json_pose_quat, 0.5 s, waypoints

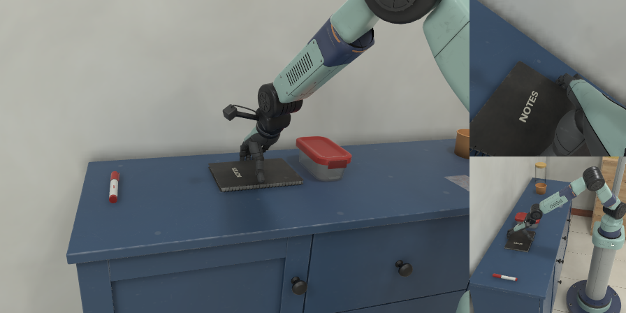R 293 -564 8, 6 9 -99, -4 -99 -9, 96, tips 15 -37 106, 21 130 107, 4 131 108, -13 131 104, -31 125 83. Camera 570 279 406, -25 -90 -37, -97 25 3
{"arm": {"position": [0.293, -0.564, 0.008], "rotation": [0.046, -0.998, 0.021, -0.031], "gripper": 0.096, "thumb": [0.015, -0.037, 0.106], "index": [0.021, 0.130, 0.107], "middle": [0.004, 0.131, 0.108], "ring": [-0.013, 0.131, 0.104], "little": [-0.031, 0.125, 0.083]}}

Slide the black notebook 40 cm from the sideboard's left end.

{"arm": {"position": [0.303, -0.483, 0.009], "rotation": [0.047, -0.998, 0.021, -0.031], "thumb": [0.015, -0.036, 0.107], "middle": [0.004, 0.130, 0.108], "ring": [-0.013, 0.131, 0.105]}}
